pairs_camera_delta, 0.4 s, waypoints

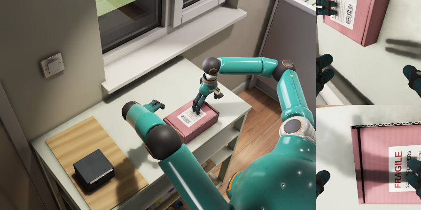R 219 -7 1551, 2 64 77, -76 51 -40, 110, tips 0 -64 146, 12 63 147, -12 63 146. L -20 55 1384, 29 13 95, -49 87 2, 99, tips 0 59 146, 12 -58 147, -12 -57 146. Base. Camera 1242, 2 -66 -75

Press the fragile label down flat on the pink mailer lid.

R: position x=+20 y=-12 z=+13 rotation rx=+0.3 ry=+0.4 rz=-0.4 grip=-1 thumb thumb_x=+0 thumb_y=+0 thumb_z=+0 index index_x=+0 index_y=-1 index_z=+0 middle middle_x=+0 middle_y=-1 middle_z=+1 | L: position x=+0 y=+0 z=+0 grip=+1 thumb thumb_x=+0 thumb_y=+0 thumb_z=+0 index index_x=+0 index_y=+0 index_z=+0 middle middle_x=+0 middle_y=+0 middle_z=+0 | base forward=+0 left=+0 turn_left=+0.0
